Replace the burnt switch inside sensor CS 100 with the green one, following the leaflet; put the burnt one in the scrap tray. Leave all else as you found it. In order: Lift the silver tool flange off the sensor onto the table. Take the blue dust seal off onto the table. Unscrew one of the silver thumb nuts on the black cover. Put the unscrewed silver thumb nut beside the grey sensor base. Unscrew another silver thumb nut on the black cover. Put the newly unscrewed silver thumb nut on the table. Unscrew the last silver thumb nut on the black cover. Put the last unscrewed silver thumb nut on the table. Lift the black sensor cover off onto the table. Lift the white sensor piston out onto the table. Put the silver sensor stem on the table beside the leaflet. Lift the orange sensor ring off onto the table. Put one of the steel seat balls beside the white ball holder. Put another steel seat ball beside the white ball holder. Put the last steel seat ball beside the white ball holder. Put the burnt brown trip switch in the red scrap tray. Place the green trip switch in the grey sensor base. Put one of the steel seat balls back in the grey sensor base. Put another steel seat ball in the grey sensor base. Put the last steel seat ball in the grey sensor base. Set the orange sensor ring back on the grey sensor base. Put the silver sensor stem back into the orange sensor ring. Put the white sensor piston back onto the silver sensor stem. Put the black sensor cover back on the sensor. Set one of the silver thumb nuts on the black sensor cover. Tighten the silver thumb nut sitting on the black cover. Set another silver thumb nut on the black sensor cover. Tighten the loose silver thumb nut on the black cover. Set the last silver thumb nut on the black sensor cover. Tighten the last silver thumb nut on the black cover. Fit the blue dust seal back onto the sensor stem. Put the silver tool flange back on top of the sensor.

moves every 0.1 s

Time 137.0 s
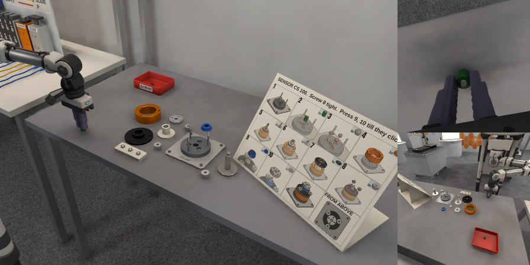C534 R393668506500600500416500554017e305598519

R514479496
R528479492e531489516
R542482488e547488522
R550487486e556490523
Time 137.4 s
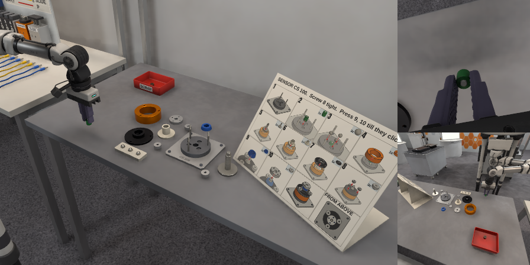C534 R403659503500600500416500554017e316594524

R554490484e563494520
R554492484500500499500e562496515
R554494484e561496510
R554495484e560498506
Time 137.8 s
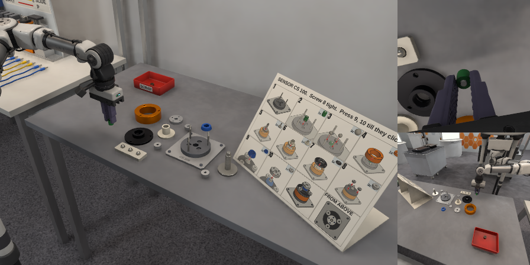C534 R425656497500600500416500554017e341591531

R555496484e562497501
R555497484
R555498484
R554498484
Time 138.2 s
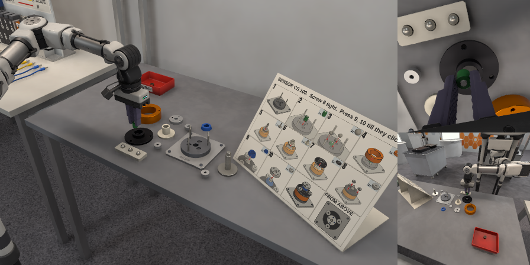C534 R444655492500600500416500554017e366591530

R555499484e554501487
R555500484e552502484
R555501484e550502481
R554503484e549505478
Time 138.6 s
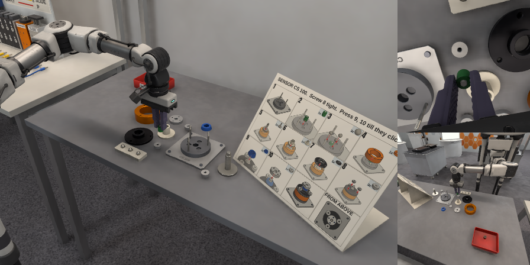C534 R469655484500600500416500554017e388592524

R554505485e548506475
R553507485e545508473
R546509488e537508475
R536512490500500499500e529510479
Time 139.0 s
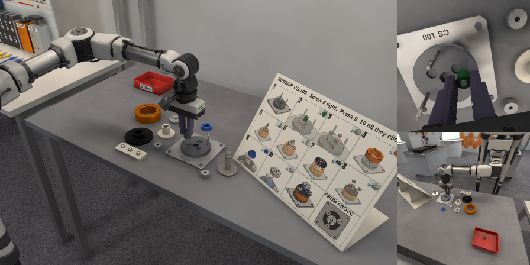C534 R490657478500600500416500554017e406595513

R521512495e516508488
R509511499e507506495
R502506501
hold
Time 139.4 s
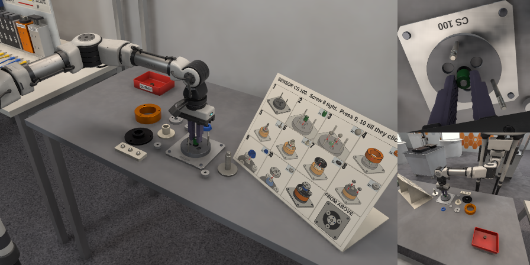C534 R495661477500600500416500554017e411597510

hold
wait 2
R499501501
R499503500500500501500
R499505500
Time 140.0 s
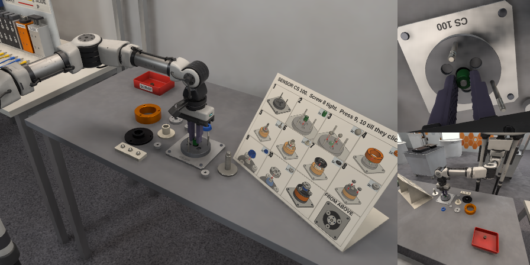C534 R495662477500600500416500554017e411598510

R500506500
R500506500
R500506500
R500507500
